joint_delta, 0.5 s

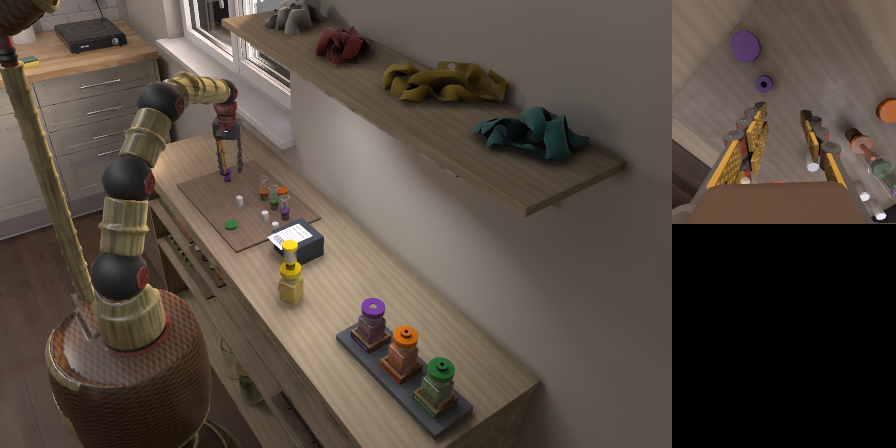R joints -40 31 20 62 0 66 -8, 578 463 93, -1 -1 -100, 75 -66 0, 42. Torso joints 130. Base. Camera -174 -1080 1112, 50 63 -60, 79 -61 2

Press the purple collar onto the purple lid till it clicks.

R478561485447505501509500 B500500500
